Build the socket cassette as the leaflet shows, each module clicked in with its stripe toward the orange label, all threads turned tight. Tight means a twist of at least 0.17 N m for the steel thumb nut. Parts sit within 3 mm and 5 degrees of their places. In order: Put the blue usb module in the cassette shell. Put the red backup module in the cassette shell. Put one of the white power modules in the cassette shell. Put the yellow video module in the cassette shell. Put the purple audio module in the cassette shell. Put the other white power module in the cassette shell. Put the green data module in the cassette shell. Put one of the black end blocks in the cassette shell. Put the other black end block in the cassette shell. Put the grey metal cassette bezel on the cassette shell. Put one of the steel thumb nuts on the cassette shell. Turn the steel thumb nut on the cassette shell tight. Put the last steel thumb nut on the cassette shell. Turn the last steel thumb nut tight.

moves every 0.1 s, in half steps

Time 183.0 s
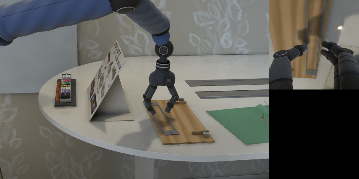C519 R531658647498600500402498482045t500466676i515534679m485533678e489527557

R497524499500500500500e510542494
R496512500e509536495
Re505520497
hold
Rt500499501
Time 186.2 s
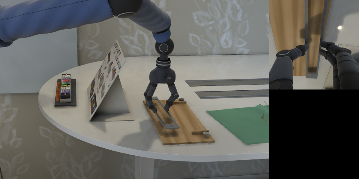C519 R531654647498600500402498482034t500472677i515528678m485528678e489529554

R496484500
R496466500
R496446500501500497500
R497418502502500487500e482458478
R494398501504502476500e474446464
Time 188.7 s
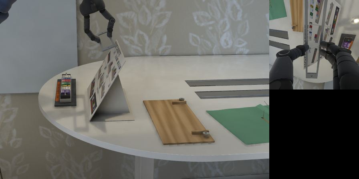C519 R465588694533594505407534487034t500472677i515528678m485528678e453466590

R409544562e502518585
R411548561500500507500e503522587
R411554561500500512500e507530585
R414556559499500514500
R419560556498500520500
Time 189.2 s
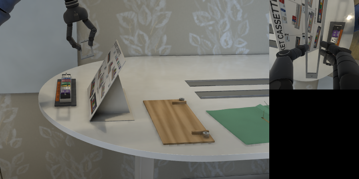C519 R442602710525597504404525487034t500472677i515528678m485528678e453471614

R422564556498500527500
R425570554497500530500e539574561
R431572551496500528500e535574558
R435578546497500523500e529576560
R442580540499500514500e528578558
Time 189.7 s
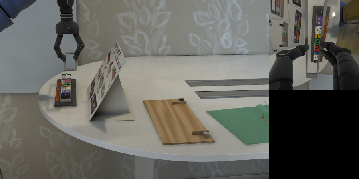C519 R423622724502600500401503487034t500472677i515528678m485528678e460489633

R458580528e532584549
R477576516502500503500e529574536
R491566505
R496552500
R497536499
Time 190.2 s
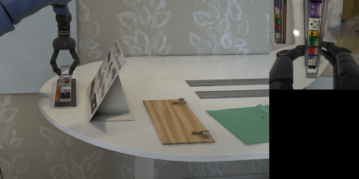C519 R418641728499600501401499487034t500472677i515528678m485528678e466505643

R497522499
R497510499
R496504500
hold
hold
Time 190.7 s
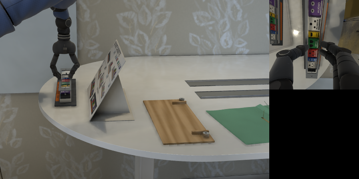C519 R417645728499600501401499487034t500472677i515528678m485528678e467508644

hold
R498498501
hold
R498502501499500498500
R496506500
R496510500
R497510502
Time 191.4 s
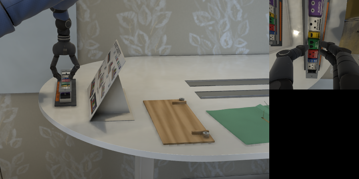C519 R418646728499600501401500487034t500472677i515528678m485528678e466509644

R497510502
R496508500
R497506499
hold
R497504502
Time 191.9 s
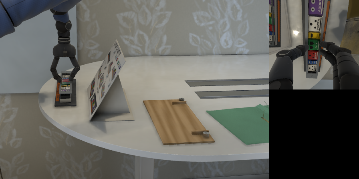C519 R418649728499600501401500487034t500472677i515528678m485528678e467511645

R497508502
R496510500
R496508500
R498506501
R498506501e499504503
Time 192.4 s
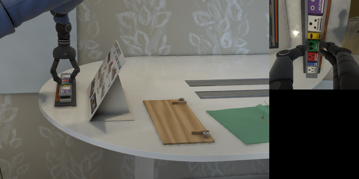C519 R418651728499600501401500487034t500472677i515528678m485528678e467512646

Re499502503
R497498502
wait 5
R497500499
R497504499
R496506500
R496508500
R498510501
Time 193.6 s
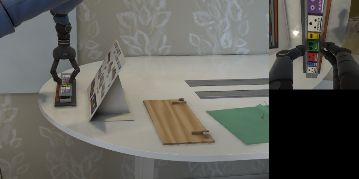C519 R418651728500600501401500487034t500472677i515528678m485528678e467512646

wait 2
R497506499i500491498
R497502499t500506498i500495499m500496499
R497498499t500498499i500502499m500503499
R496494500t500492500i500507500m500507500
R496490500t500491500i500508500m500508500
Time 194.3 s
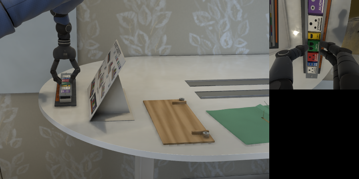C519 R418651728499600501401499487038t500470676i515530678m485530678e467512646

R497482499
R502464496503500498500i500503500m500502500
R510442489508500498500
R527420472518498491500
R548406455527498486500e523436379
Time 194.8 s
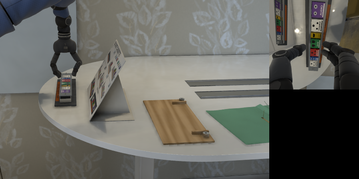C519 R421640726503600508401504486050t500463676i515536678m485535678e469504636

R563402441534496479500e523434353
R568406435535494477500e523446344
R574410432527494479500e515454346
R579414434516496481500e505460354
R581418437507496484500e497468367
